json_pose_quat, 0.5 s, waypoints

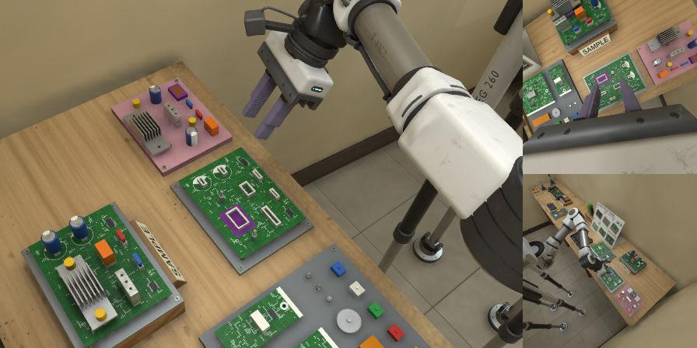R 546 -293 194, 48 -12 -87, -29 -96 -3, 35. Base. Camera 902 83 758, -42 -42 -80, -77 64 7
{"arm": {"position": [0.546, -0.293, 0.194], "rotation": [0.024, 0.955, -0.147, 0.256], "gripper": 0.035}, "base": [0.000, 0.000, 0.000]}

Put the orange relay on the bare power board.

{"arm": {"position": [0.513, -0.445, 0.120], "rotation": [0.004, 0.987, -0.021, 0.160]}}
